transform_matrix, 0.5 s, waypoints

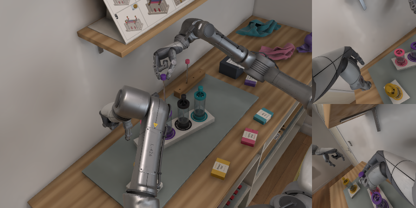R 685 21 363, -47 69 -54, 83 56 -1, 6, tips 16 35 134, 17 65 135, 7 49 68, -11 46 60. L 638 304 344, 0 0 -100, -100 8 0, 41, tips 12 -12 134, 16 -90 136, 7 -47 80, -11 -43 71. Base. Camera 92 701 1084, 50 -52 -69, -76 -64 -6
right matrix: -0.300 0.828 -0.473 0.685 0.452 0.561 0.694 0.021 0.840 -0.005 -0.542 0.363; gripper: 0.006; thumb: 0.016 0.035 0.134; index: 0.017 0.065 0.135; middle: 0.007 0.049 0.068; ring: -0.011 0.046 0.060
left matrix: -0.078 -0.997 0.000 0.638 -0.997 0.078 -0.001 0.304 0.001 -0.001 -1.000 0.344; gripper: 0.041; thumb: 0.012 -0.012 0.134; index: 0.016 -0.090 0.136; middle: 0.007 -0.047 0.080; ring: -0.011 -0.043 0.071
base: 0.000 0.000 0.000

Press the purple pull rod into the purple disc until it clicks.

right matrix: -0.300 0.828 -0.473 0.686 0.452 0.561 0.694 0.022 0.840 -0.005 -0.542 0.352; gripper: 0.000; thumb: 0.021 0.073 0.115; index: 0.025 0.025 0.113
left matrix: -0.078 -0.997 0.001 0.638 -0.997 0.078 0.000 0.304 0.000 -0.001 -1.000 0.344; thumb: 0.012 -0.011 0.134; middle: 0.006 -0.047 0.080
